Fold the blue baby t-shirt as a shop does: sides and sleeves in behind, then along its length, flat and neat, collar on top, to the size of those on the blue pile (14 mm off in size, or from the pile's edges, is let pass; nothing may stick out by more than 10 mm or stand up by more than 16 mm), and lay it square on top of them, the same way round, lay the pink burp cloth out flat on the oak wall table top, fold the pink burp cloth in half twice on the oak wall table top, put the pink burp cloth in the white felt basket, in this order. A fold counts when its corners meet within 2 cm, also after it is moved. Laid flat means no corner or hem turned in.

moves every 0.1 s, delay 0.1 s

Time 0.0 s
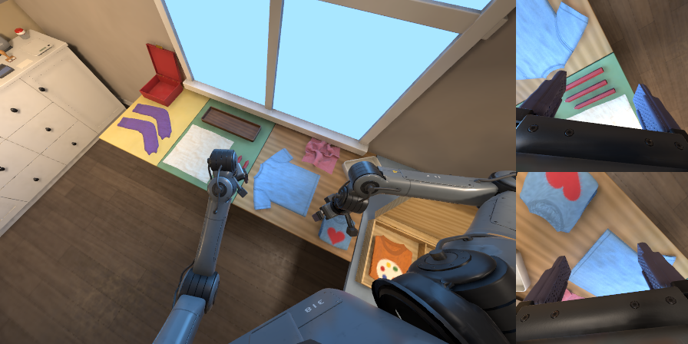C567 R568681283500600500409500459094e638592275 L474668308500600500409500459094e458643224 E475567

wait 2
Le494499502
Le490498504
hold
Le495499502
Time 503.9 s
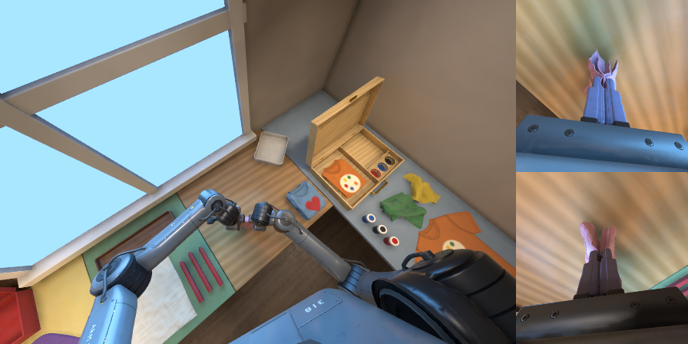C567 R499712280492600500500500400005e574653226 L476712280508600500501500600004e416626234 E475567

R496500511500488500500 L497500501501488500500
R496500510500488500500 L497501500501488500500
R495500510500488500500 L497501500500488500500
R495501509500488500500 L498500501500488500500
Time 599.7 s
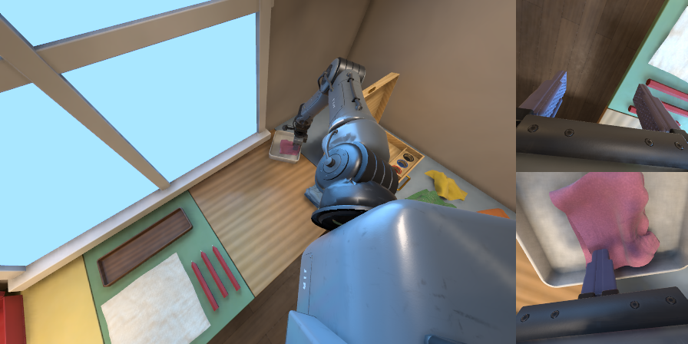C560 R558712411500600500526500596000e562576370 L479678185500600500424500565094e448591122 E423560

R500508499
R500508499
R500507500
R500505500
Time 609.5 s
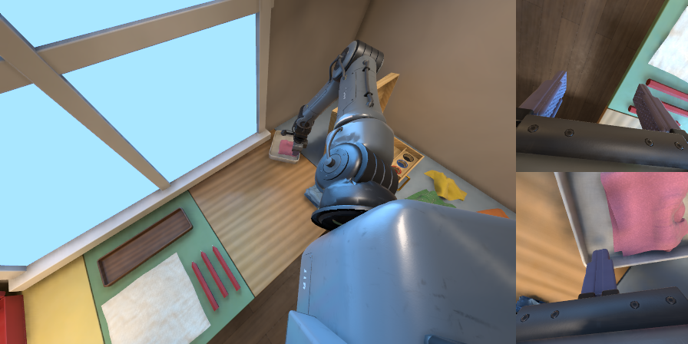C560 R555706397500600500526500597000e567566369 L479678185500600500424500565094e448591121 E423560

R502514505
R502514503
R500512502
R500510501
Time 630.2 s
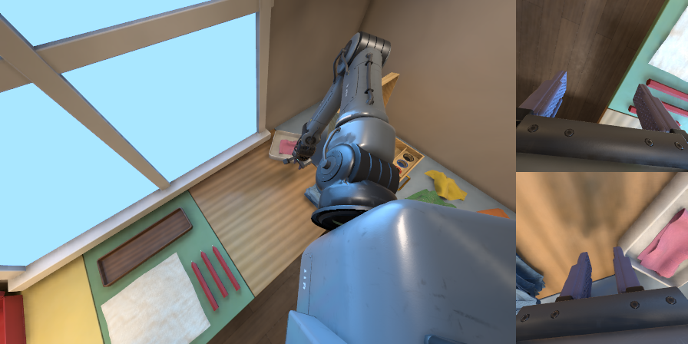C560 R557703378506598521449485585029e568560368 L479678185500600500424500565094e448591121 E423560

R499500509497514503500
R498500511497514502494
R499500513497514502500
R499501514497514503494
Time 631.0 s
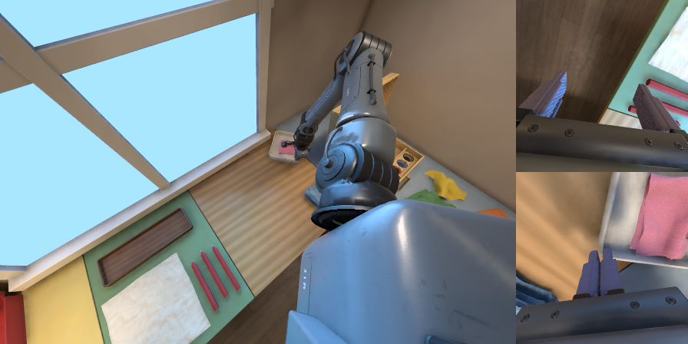C560 R557703389504599510490491599005e569561368 L479678185500600500424500565094e448591121 E423560

R500501513497515502500
R500501511497513502500
R501503509498510502500
R500505507498507501500
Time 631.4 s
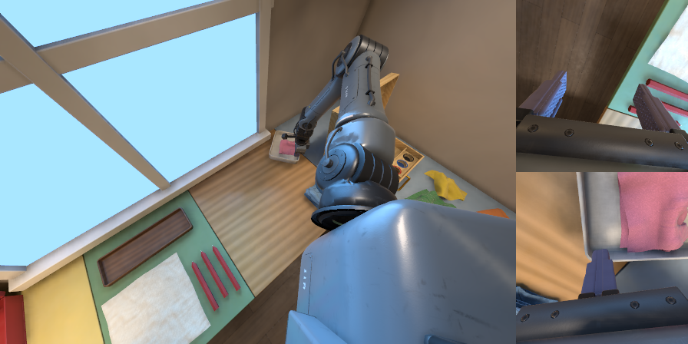C560 R557704395501600504514496599000e568563369 L479678185500600500424500565094e448591121 E423560

R500508506499505501500
R500511506499504500500
R501512504499504500500
R500512503499504501500
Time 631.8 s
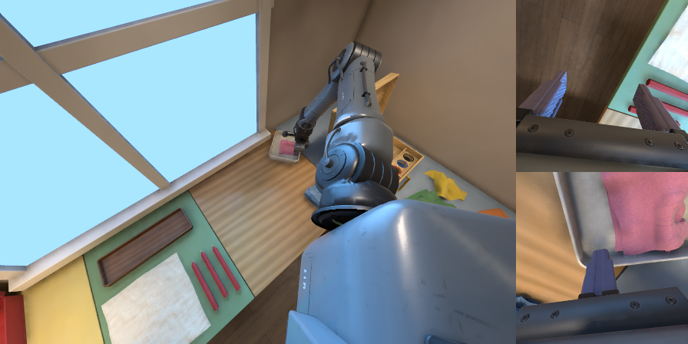C560 R557707398501600501521498598000e566567369 L479678185500600500424500565094e448591121 E423560

R501511502499503500500
R501509501499502500500
R500508501
R500509501
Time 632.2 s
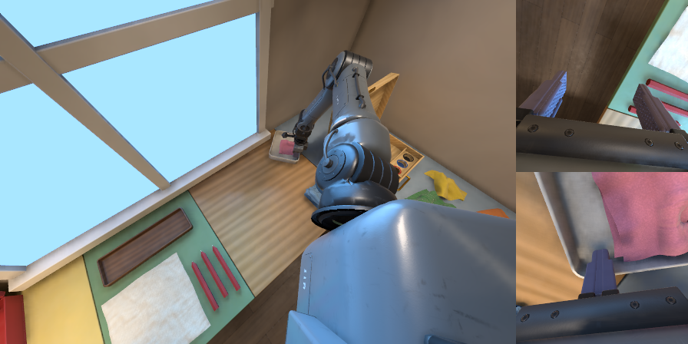C560 R557712399500600500526500596000e563573370 L479678185500600500424500565094e448591121 E423560

R500508500
R500507500
R500507500
R500506500
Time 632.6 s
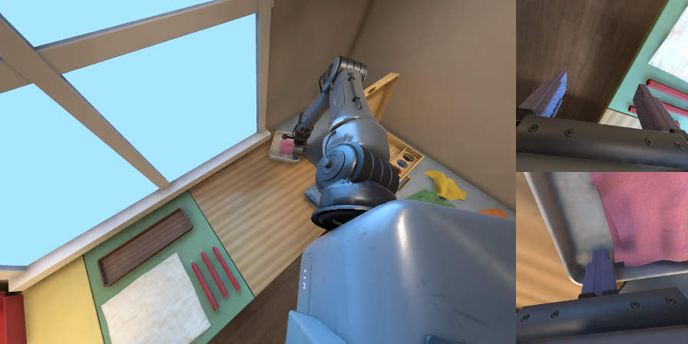C560 R557715399500600500526500597000e562575370 L479678185500600500424500565094e448591122 E423560

R500503500
R500501500
hold
hold
hold
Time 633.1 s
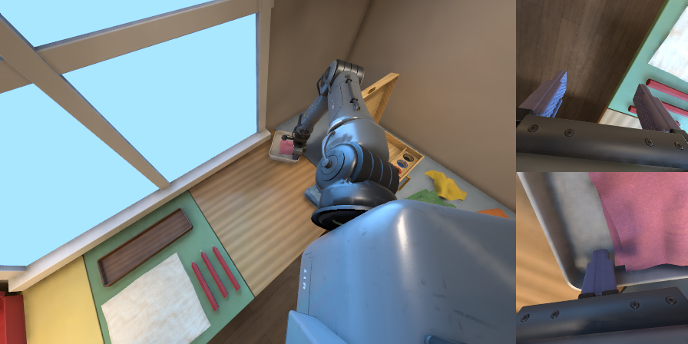C560 R557717399500600500526500597000e562577370 L479678185500600500424500565094e448591121 E423560

hold
hold
R500501500
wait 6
R500501501
hold
R501501501
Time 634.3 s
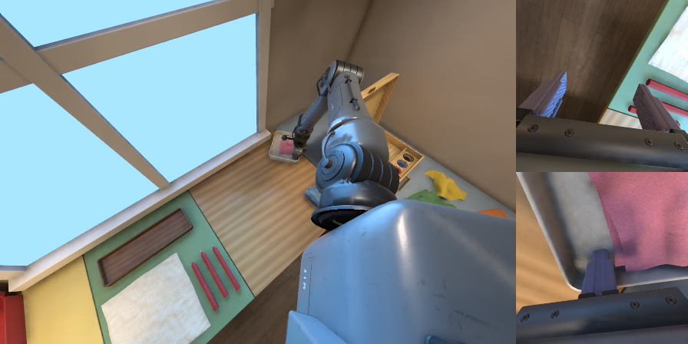C560 R557718399500600500526500597000e562577370 L479678185500600500424500565094e448591121 E423560

R501501502
R501500503
R501500504
R501500504
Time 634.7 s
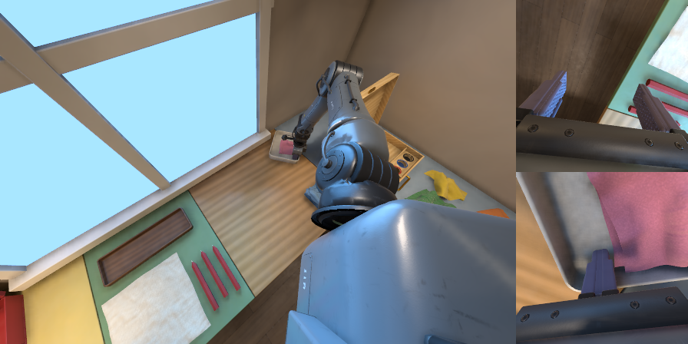C560 R557718400500600500526500597000e561578370 L479678185500600500424500565094e448591122 E423560

R501500502
R501500502
R501500503
R501501504
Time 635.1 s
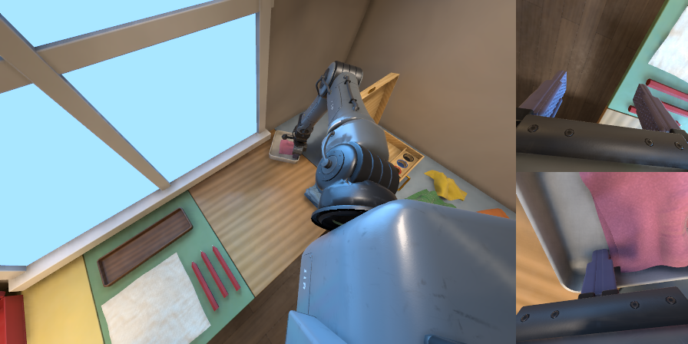C560 R558718401500600500526500597000e561578370 L479678185500600500424500565094e448591121 E423560

R500501504
R501501504
R501501504
R501500503
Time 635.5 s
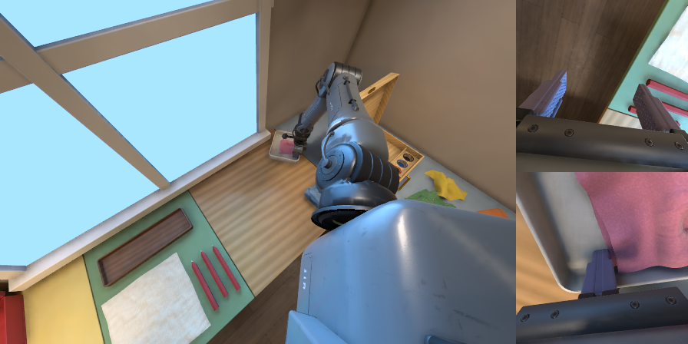C560 R558718402500600499526501597000e561578370 L479678185500600500424500565094e448591122 E423560

R501500503
R500500502
R500501502
hold
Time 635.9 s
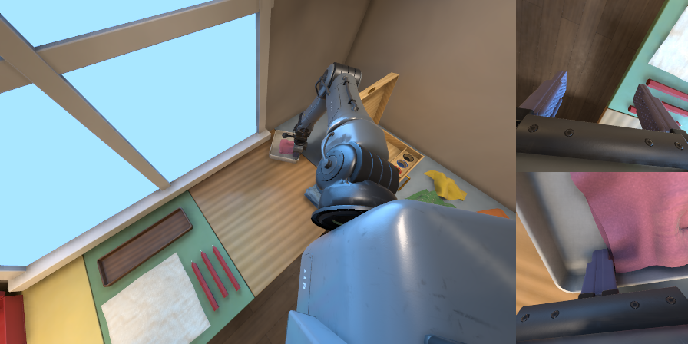C560 R558718404500600500526500597000e561579370 L479678185500600500424500565094e448591121 E423560

hold
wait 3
R499500499
R499500498
R499499497
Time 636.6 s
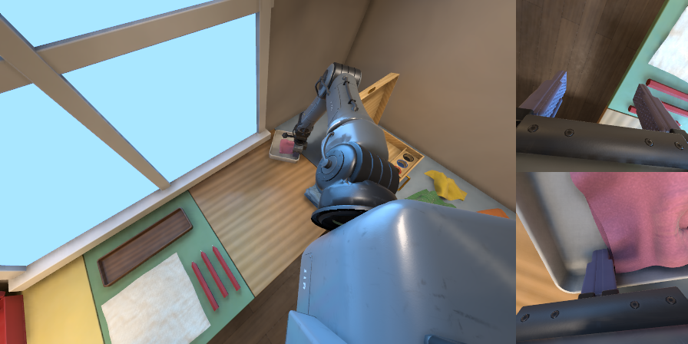C560 R558718403500600500526500597000e561579370 L479678185500600500424500565094e448591121 E423560

R499497497
R499496496
R498495495
R498494495
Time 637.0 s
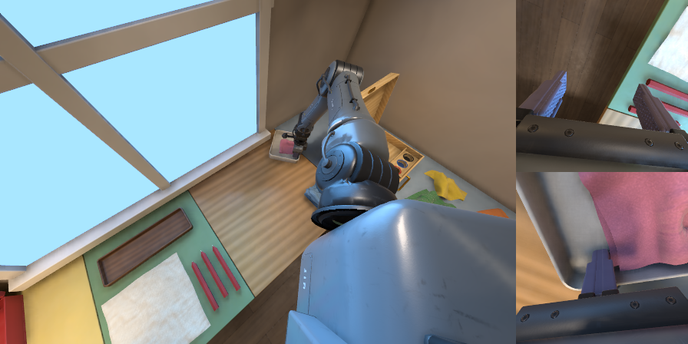C560 R558716402500600500526500597000e562577370 L479678185500600500424500565094e448591121 E423560

R498491497
R498489499
R497487500
R497486501500500500510
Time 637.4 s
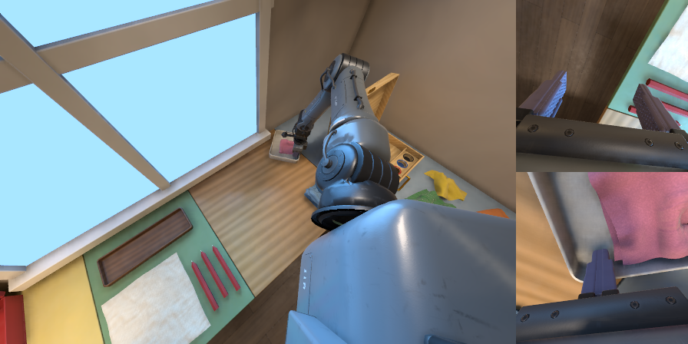C560 R556711401500600500526500597000e564572370 L479678185500600500424500565094e448591121 E423560

R497487502
R498488502500500500530
R498490502
R499491503500500500534
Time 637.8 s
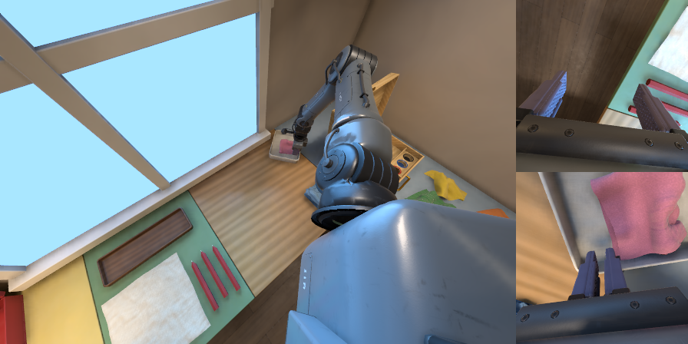C560 R555706401500600500526500597020e565568369 L479678185500600500424500565094e448591121 E423560

R499492503
R499493503500500500519
R500495504
R500496504500500500510
